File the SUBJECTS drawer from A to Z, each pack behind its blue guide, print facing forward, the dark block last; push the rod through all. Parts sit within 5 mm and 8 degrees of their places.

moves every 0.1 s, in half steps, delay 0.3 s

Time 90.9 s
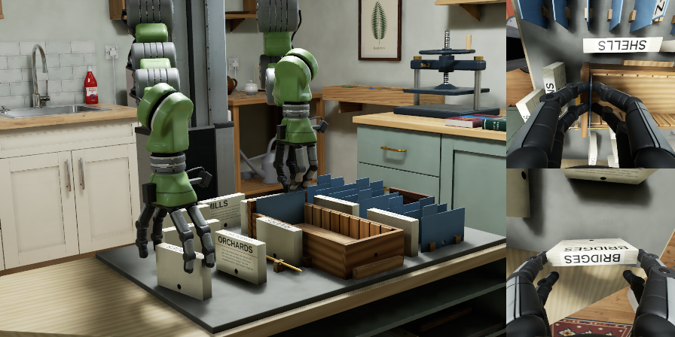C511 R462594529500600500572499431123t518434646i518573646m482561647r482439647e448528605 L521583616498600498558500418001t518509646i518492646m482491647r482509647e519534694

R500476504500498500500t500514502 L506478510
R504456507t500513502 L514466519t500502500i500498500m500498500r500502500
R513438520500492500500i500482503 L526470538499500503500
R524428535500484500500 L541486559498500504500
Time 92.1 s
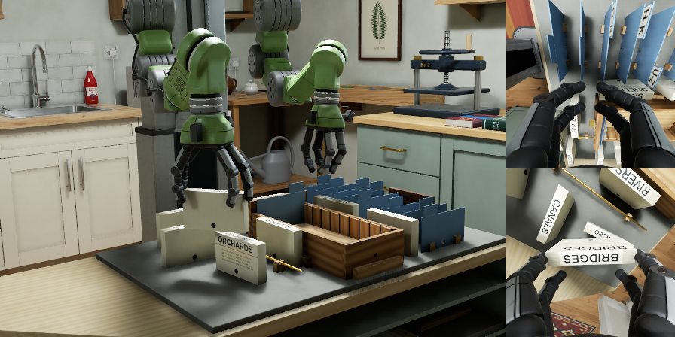C511 R480572552501600499594499467121t518432647i518569646m482549650r482451650e455530622 L540579642492600494558500418015t518515646i518485646m482485647r482515647e522537716

R592498619503436501500 L508506514
R584498610504440500500
R571500592503450498500
R555502574502462499500
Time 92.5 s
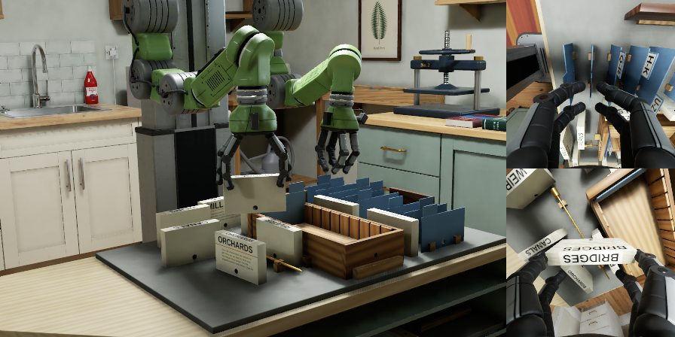C511 R503570581500600499598500522121t518432647i518569646m482549650r482451650e461532642 L549581653490599493558500418015t518515646i518485646m482485647r482515647e521540723

R533514553502476499500
R514524534502486499500
R503522517
R498516508502498499500
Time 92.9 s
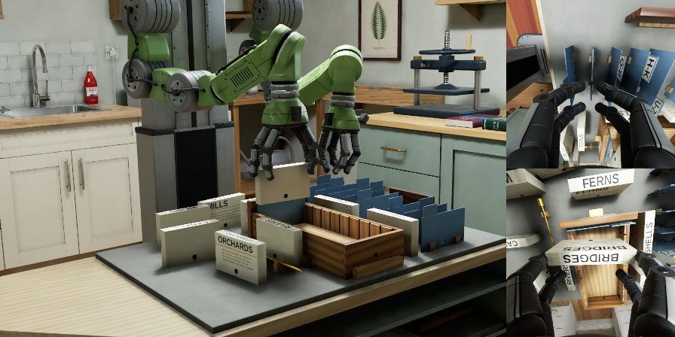C511 R517570598500600500586500551121t518432647i518569646m482549650r482451650e463532648 L549581653490599494558500418015t518515646i518485646m482485647r482515647e521540723

R498510504
hold
hold
hold
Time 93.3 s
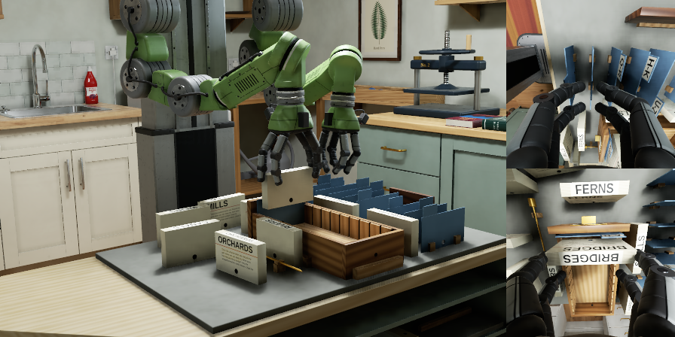C511 R519574602501600500583499556121t518432647i518569646m482549650r482451650e463535651 L549581653490599494558500418015t518515646i518485646m482485647r482515647e521540723

R498500504
R494500506499500503500
R493504507
R494510506
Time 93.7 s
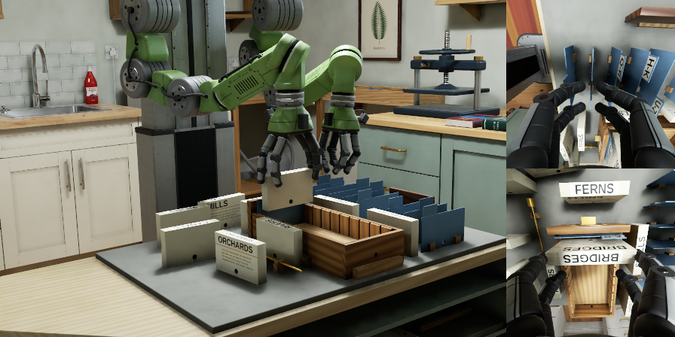C511 R519575603501600501583499556121t518432647i518569646m482549650r482451650e462536651 L549581653490599494558500418015t518515646i518485646m482485647r482515647e521540723

R495518503
R497522502
R498522501
R498516501
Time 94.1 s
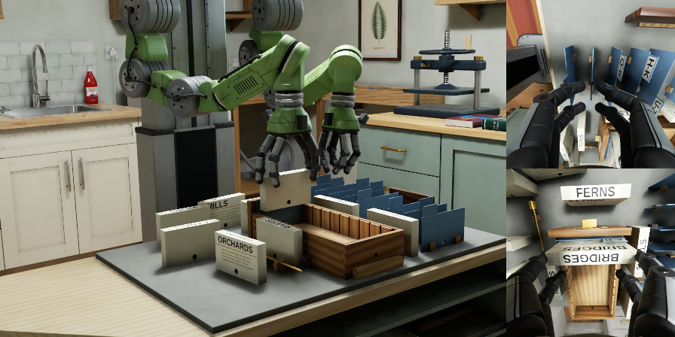C511 R518575603500600500583500556121t518432647i518569646m482549650r482451650e462536652 L549581653490599494558500418015t518515646i518485646m482485647r482515647e521540723

R499510503
R499504503
hold
hold
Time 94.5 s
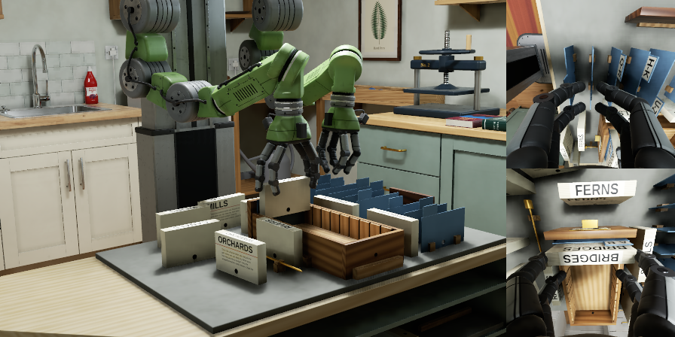C511 R517580603499600500583500556121t518432647i518569646m482549650r482451650e461539652 L549581653490599494558500418015t518515646i518485646m482485647r482515647e521540723

hold
R498504501 L498502501500502500500
R498510501 L497504499
R498520501 L497512499
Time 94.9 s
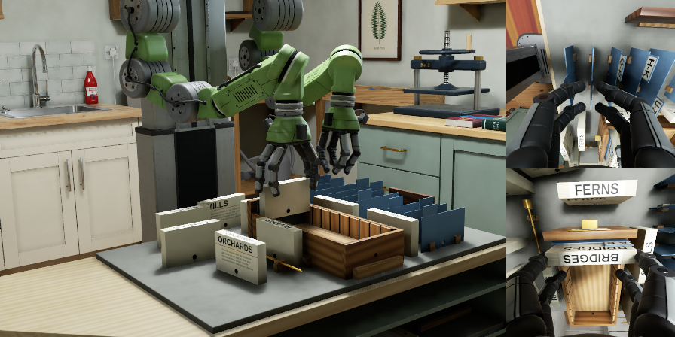C511 R517580604499600500583500556121t518432647i518569646m482549650r482451650e461539652 L549581653490599494558500418015t518515646i518485646m482485647r482515647e521540723

R498528501497500499500 L497522499500502500500
R498532501 L497528499
R498530501t500508502i500486503 L498528501t500498500i500503500m500503500r500497500
R498520501t500503501i500495501 L499520503t500496500i500505500m500505500r500495500
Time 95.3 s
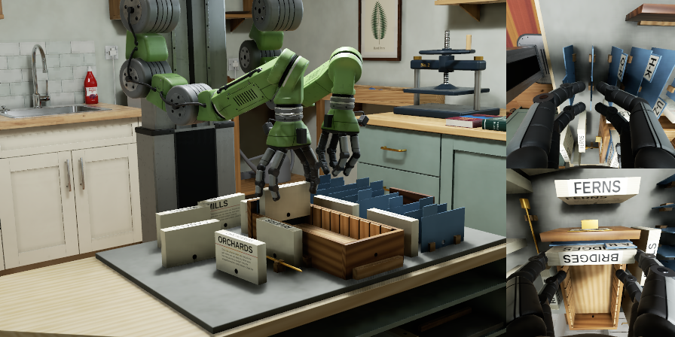C511 R517583603499600500583500556121t518432647i518569646m482549650r482451650e461540652 L549583653490599494557501418015t518515646i518485646m482485647r482515647e521540723

R498510501t500499500i500501500m500501500r500499500 L498510501t500496500m500505500
Rt500499500i500501500m500502500r500498500 L498504501t500496500i500505500m500505500r500495500
R498502501t500498500i500501501m500503501r500497501 Lt500496500i500505500m500505500r500495500
Rt500498500i500502501m500503501r500497501 Lt500496500i500505500m500505500r500495500
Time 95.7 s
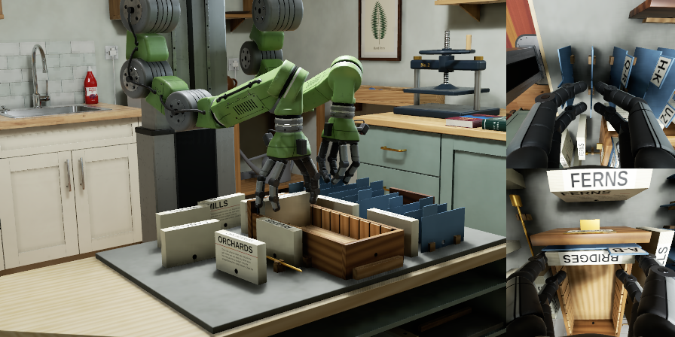C511 R517588603500600499583501556122t518431646i518570646m482549650r482451650e460544653 L549588653490599494556501417009t518513646i518488647m482488647r482512647e521543724

Rt500495499i500503500m500509500r500491500 Lt500496500i500505500m500505500r500495500
Rt500495499i500502500m500516498r500484498 Li500501500m500501500r500500499
Rt500497500m500517497r500483497 Lt500497498i500505497m500506497r500494497
R499498503t500500501m500513497r500487497 Lt500494497i500511495m500511494r500489495
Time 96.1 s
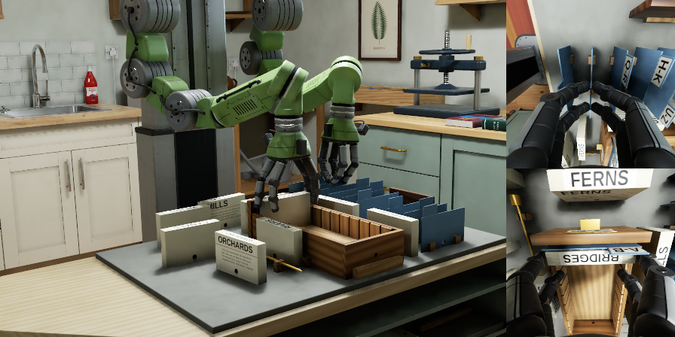C511 R517588603500600499583501556126t518427646i518573646m482554651r482446651e460544653 L549588653490599494556500417000t518508647i518492647m482492647r482508647e520543724

R499490503m500507498r500493498 L498496501t500492496i500514493m500515493r500485493
R498472501 L498478501m500513493
R497456499t500501500m500502499r500498499 L496460498i500512494
R491448496 L490438487
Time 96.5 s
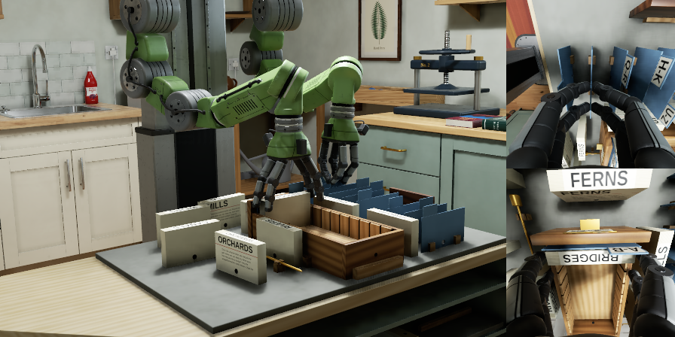C511 R517588603500600499583501556126t518424646i518574646m482571648r482429648e460544653 L549588653490599494556501417000t518507646i518494646m482494647r482507647e520543724

R481452488e501482494 L481420474m500513494e512464467
R461472475500502500500e502496492 L471410450499500503500e517462447
R440496460 L458412425496500505500
R420514443 L448422408496500505500
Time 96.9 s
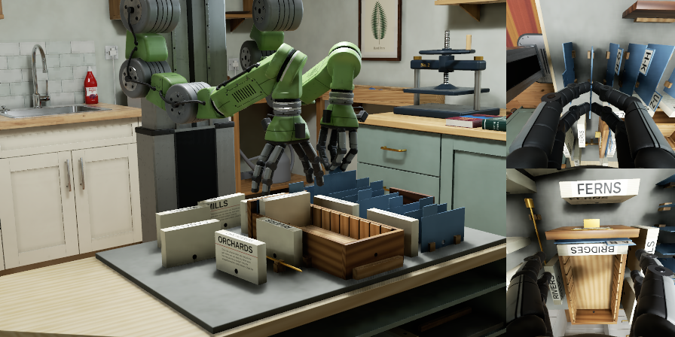C511 R515577602500600499583501556126t518426646i518574646m482573647r482427647e461539652 L547574650490599494556500417000t518507646i518494646m482494646r482507646e522537720

R406526436 L441438400497500507500
R400530433 L437460398497500507500
R398530434500502500500 L440482399494500506500e500486416
R400528433e484504486 L444496405493500504500e494488426
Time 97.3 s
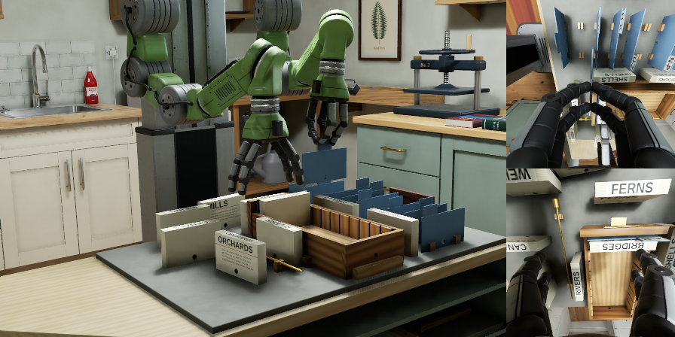C511 R502578593500600499583500556126t518426646i518574646m482573647r482427647e457540650 L538559634487599492556501417000t518507646i518494646m482494646r482507646e524530708

R406528436 L450504416493498504500e493488436
R421522448 L461518437
R438518461499502503500 L474536462495500503500
R462510476 L486550485
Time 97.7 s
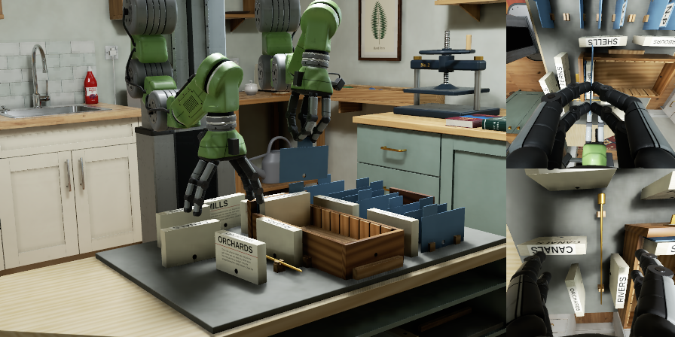C511 R478585576501600500583499555126t518426646i518574646m482573647r482427647e448543645 L524555610484598490556501417000t518507646i518494646m482494646r482507646e524524687

R481506488 L494554501
L498542508
R499500503 L500528507
hold
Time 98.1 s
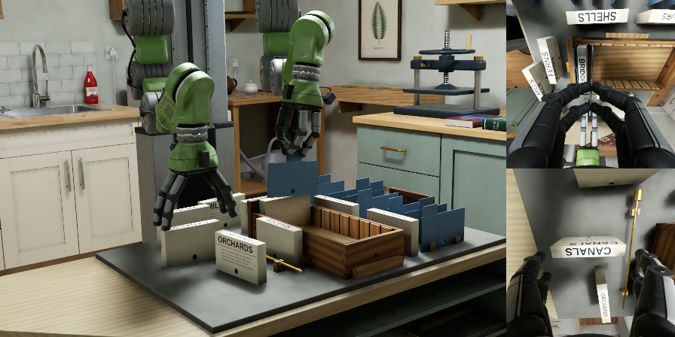C511 R468587569500600500584500555126t518426646i518574646m482573647r482426647e446543641 L520563604482598489556501417000t518507646i518494646m482494646r482507646e523528683

hold
hold
hold
Lt500491496i500511495r500487494
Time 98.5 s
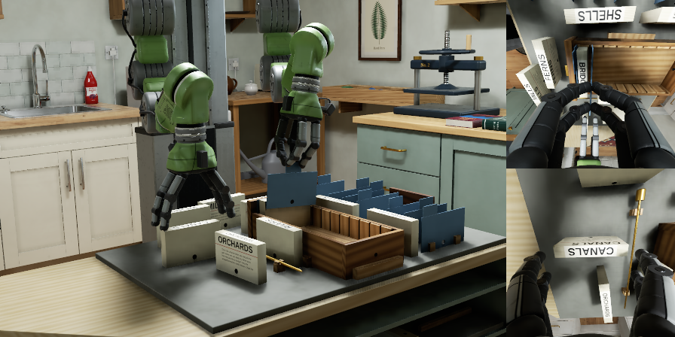C511 R468587569500600500584500554126t518426646i518574646m482573647r482426647e446543641 L520567605482598488556500417000t518507646i518494646m482494646r482507646e522532685

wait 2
L499502503
hold
L498500504499498503500
L497498507
L497500507497498502500
L497502507497498502500
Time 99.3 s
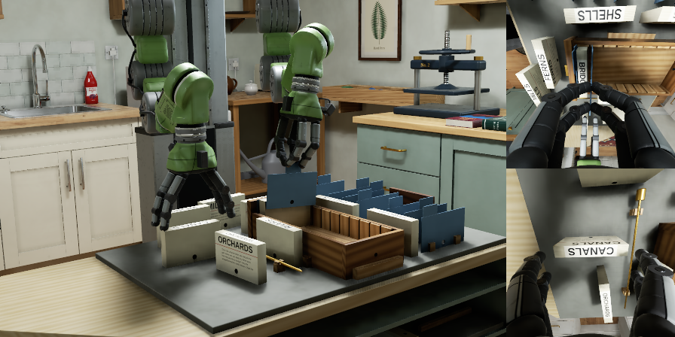C511 R468587569500600500584500554126t518426646i518574646m482573647r482426647e446543641 L520568605482598488556500417000t518507646i518494646m482494646r482507646e522532685

L499508506
L500514504
L502516503
L502514503
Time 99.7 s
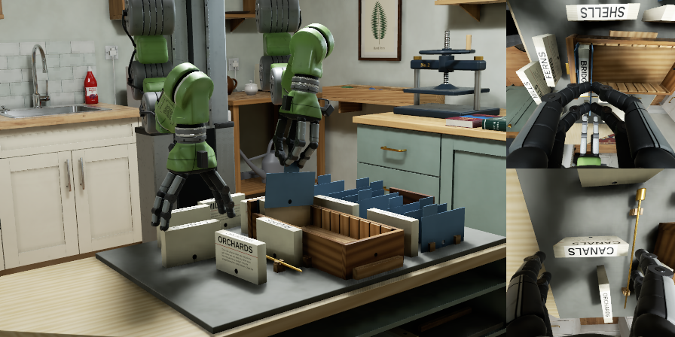C511 R468587569500600500584500554126t518426646i518574646m482573647r482426647e446543641 L519568605481597486558500418000t518507646i518494646m482494646r482507646e522533687

L501510502502500499500
L498508501504500495500
L491510496505500490500
L488510496507500489500
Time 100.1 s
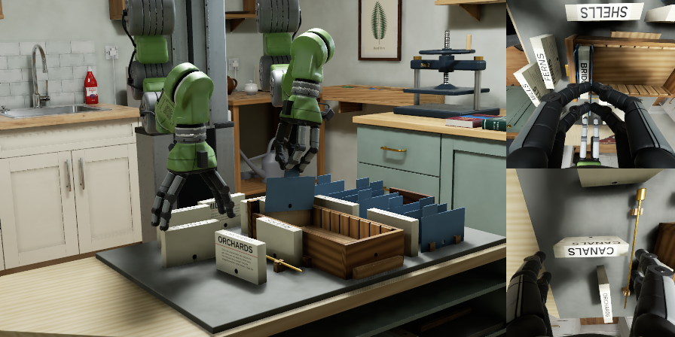C511 R468587569500600500584500554126t518426646i518574646m482573647r482426647e446543641 L519570605480597486558500418000t518507646i518494646m482494646r482507646e522535687

L491508496506500491500
L494504499503500493500
Lt500491495m500512495
hold
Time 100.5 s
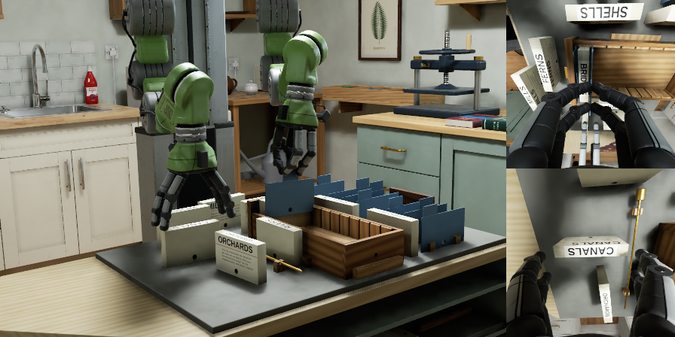C511 R468587569500600500584500554126t518426646i518574646m482573647r482426647e446543641 L518572605486599490558500418000t518507646i518494646m482494646r482507646e521533685

hold
L501506502
R501504502 L501512502
R502512503 L499522503
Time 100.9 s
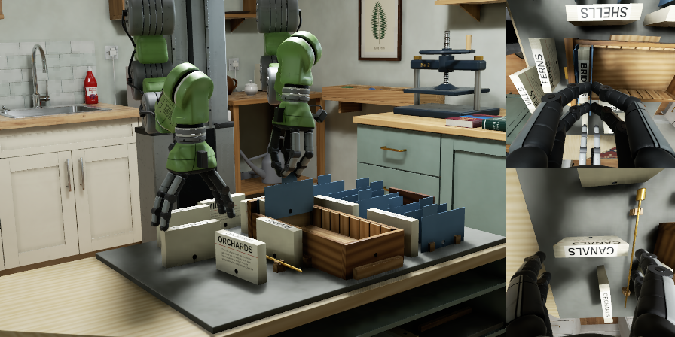C511 R468587569500600500584500554126t518426646i518574646m482573647r482426647e446543641 L517573604489599492558500418000t518507646i518494646m482494646r482507646e520533684

R502520503 L499532503
R502528503499498498500 L499534503
R501528502t500504500i500497500m500498500r500502500 L499532503t500493497i500508497m500509496r500490496
R499520503t500509500i500491500m500492500r500508500 L501522502t500498499i500503499m500503499r500497499
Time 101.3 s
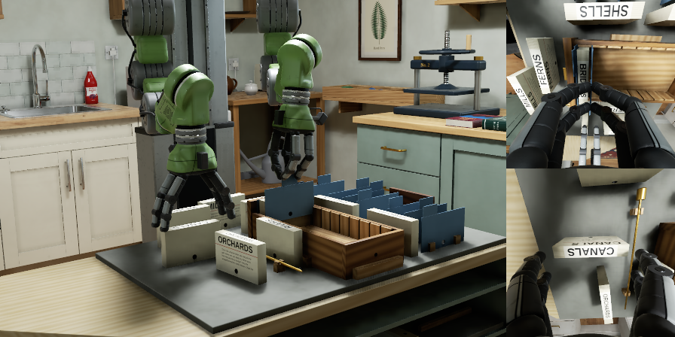C511 R468589569500600500584500554126t518426646i518574646m482573647r482426647e446544641 L517576604489599492558500418000t518507646i518494646m482494646r482507646e520535684

R499510503t500513500i500488500m500489500r500511500 L501510502t500501500i500499500m500499500r500501500
Rt500508500m500489499r500511499 L500506504t500501500i500499500m500499500r500501500
Rt500500501i500496501m500501500r500499500 Lt500502500i500498500m500498500r500502500
Rt500503503i500489504m500498502r500502502 Lt500502500i500498500m500498500r500502500
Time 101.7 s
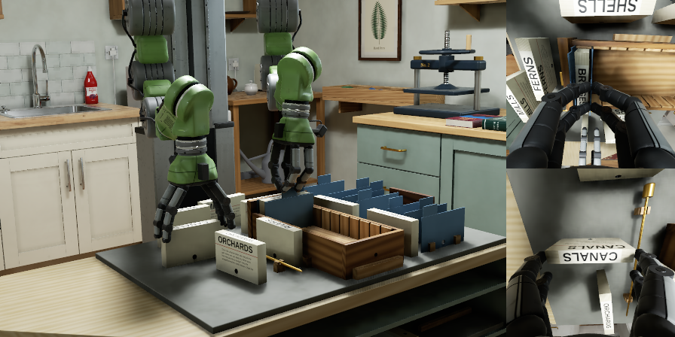C511 R468594569500600500583500555122t518431646i518569646m482568647r482432647e446547642 L517581604489599492558500418000t518508646i518493646m482493647r482507647e520537684

Rt500508503i500483505m500492503r500508503 Lt500505500i500494500m500493500r500506500
R499498503t500511503i500482505m500488503r500512503 L499496503m500494500
R499496503t500513502i500481503m500489501r500511501 L502490503i500494500r500504500
R501478502 L507478507i500497500
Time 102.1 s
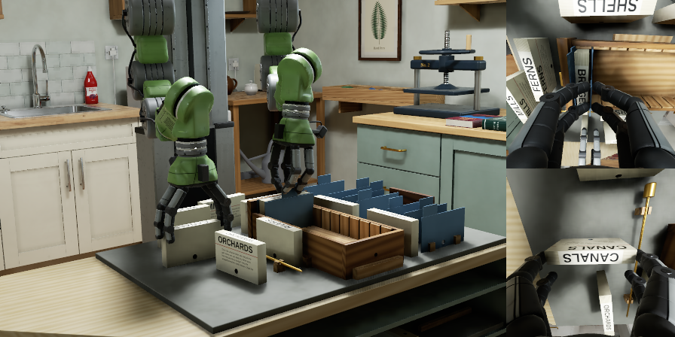C511 R468594569500600500583500555122t518431646i518569645m482564647r482436647e446547642 L517582604489599492558500418002t518510646i518492646m482491647r482509647e520537685

R505456504 L518470515t500502500i500498500m500498500r500502500
R518434510 L540478527502500499500r500501500
R535418518 L564488538503500498500
R560408529 L587496554504500495500
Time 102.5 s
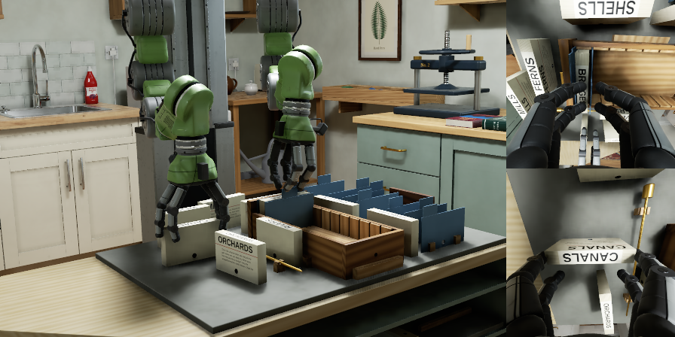C511 R468592569501600500584500555120t518432647i518568646m482551650r482449650e446546642 L518579604489599492558500418013t518514646i518485646m482486647r482514647e520536685

R582408541 L605496564504500495500
R599424550501498502500 L616496570504500495500
R610442552 L620496572505500492500
R614462555 L620498572506500491500
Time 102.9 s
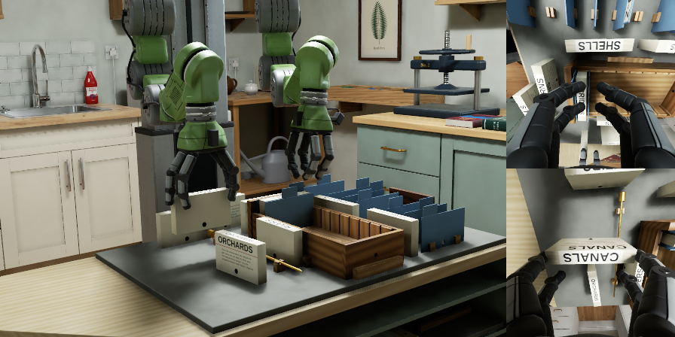C511 R476575572501600499583500555120t518432646i518569646m482550650r482450650e449537642 L531576612491599493558500418015t518516646i518485646m482484647r482515647e524535690

R611480554 L619498570506500494500
R605498553501498497500 L612498567506500494500
R596514549 L602498562506500494500
R574536539 L577498549504500495500
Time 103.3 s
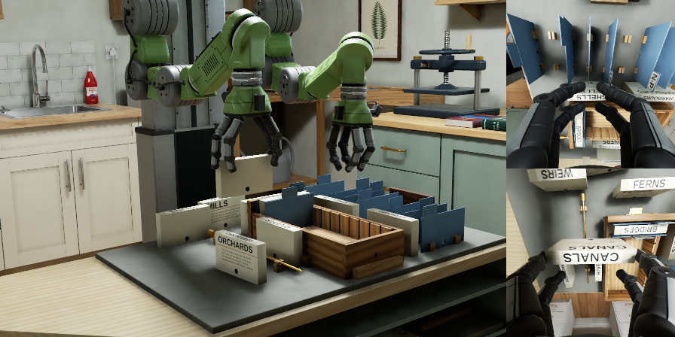C511 R499562583499600499583501556120t518432646i518569646m482550650r482450650e458528643 L556574627495600496558500419015t518516646i518485646m482484647r482515647e531533698

R549550531 L554498535504500495500
R524556520 L530500519
R506550510 L511500507501500497500
R498532504 L502500503
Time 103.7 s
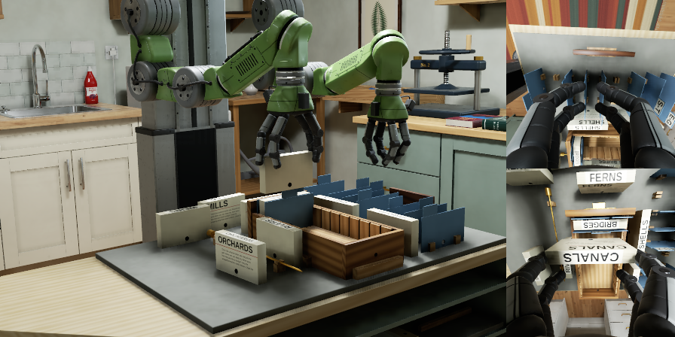C511 R519564593500600499583501556120t518432646i518569646m482550650r482450649e468530644 L578574640498600499558501419015t518516646i518485646m482484647r482515647e537531702

R497512502500498500500
hold
Rt500511502i500480503
hold
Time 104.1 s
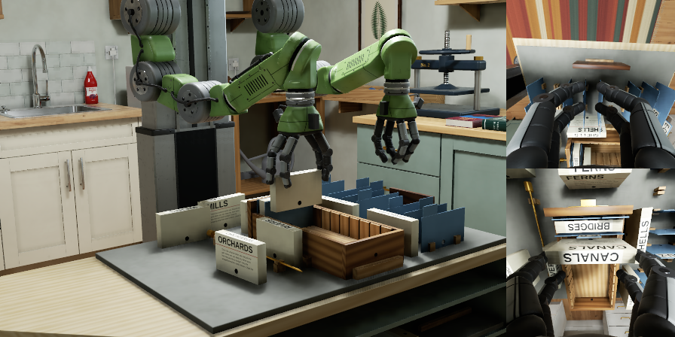C511 R523574596500600500583500556120t518432646i518569646m482550650r482450650e469539645 L582573642499600500558501419015t518516646i518485646m482484647r482515647e538530702

R498502501
hold
hold
R497500499 L496500500
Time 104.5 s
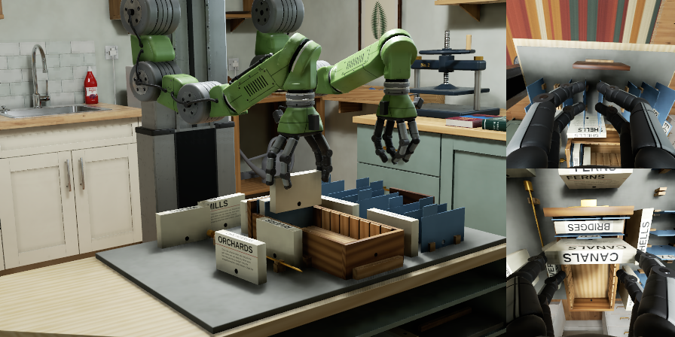C511 R523575596500600500582500557120t518431646i518568646m482550650r482450650e469539645 L583573642499600500558501419015t518516646i518485646m482484647r482515647e538530702

Re488452507
Re488454507
Re489454509 L498502501
Re489454509
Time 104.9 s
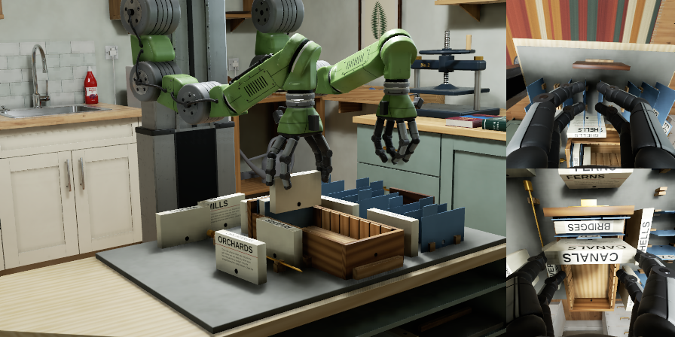C511 R523575596500600500582500557120t518431646i518568646m482550650r482450649e469539645 L582573642499600500558501419015t518516646i518485646m482484647r482515647e538530702

Re489454509
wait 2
R495500503
R494502506
R493504507
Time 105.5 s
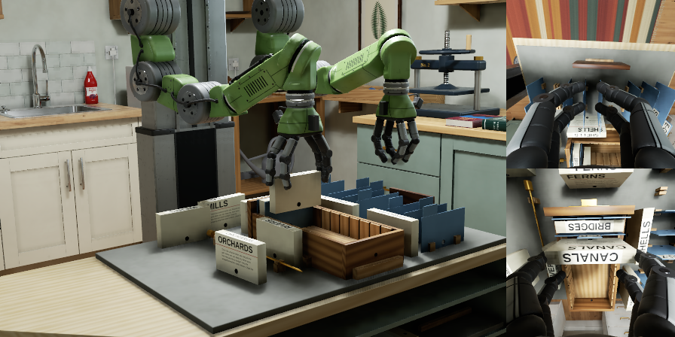C511 R523575596500600500582500557120t518431646i518568646m482550650r482450649e469539645 L582573642499600500558501419015t518516646i518485646m482484647r482515647e538530702

R493508507502500499500e495498503
R496514505e495500503
R497520502e498504501
R498520501e498504501
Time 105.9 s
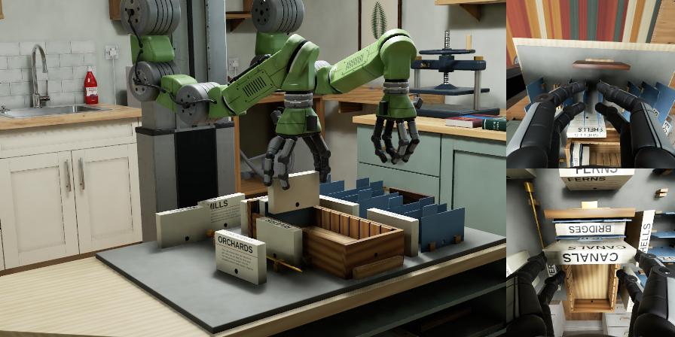C511 R522575597500600500582500557120t518431646i518568646m482550650r482450649e468539645 L582573642499600500558501419015t518516646i518485646m482484647r482515647e538530702

R498514501e500502500
R499508503e500500500
Re502498499
R498500501
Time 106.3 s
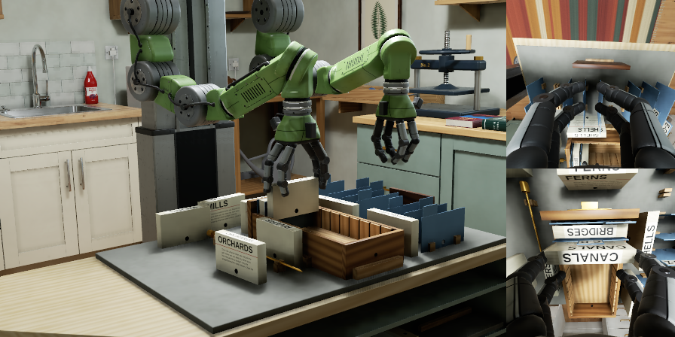C511 R522579597500600500582499557120t518431646i518568646m482550650r482450650e467540646 L582573642499600500558501419015t518516646i518485646m482484647r482515647e538530702

hold
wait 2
R498506501
R498512501
R498520501
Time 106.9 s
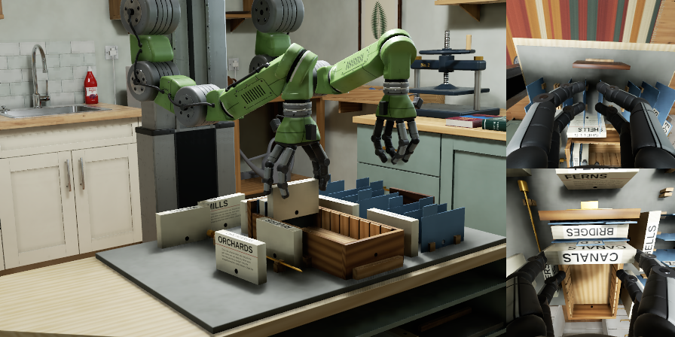C511 R522580597500600500582499557120t518431646i518568646m482550650r482450650e467541646 L582573642499600500558501419015t518516646i518485646m482484647r482515647e538530702

R498528501
R498532501
R498532501499500498500t500509502i500485503
R499522503t500503501i500495501
